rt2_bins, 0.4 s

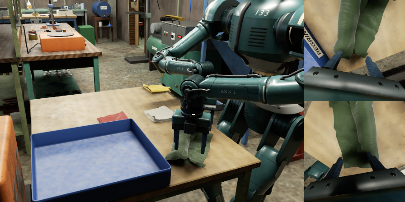R 319 25 57, 5 6 -100, 76 -65 0, 72. L 435 138 59, -5 -6 -100, -75 66 0, 72. Base. Camera 891 757 518, -43 -83 -37, -89 45 2

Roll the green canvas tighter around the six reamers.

0 154 117 129 128 128 128 87 126 95 129 128 128 128 89 128 128 128
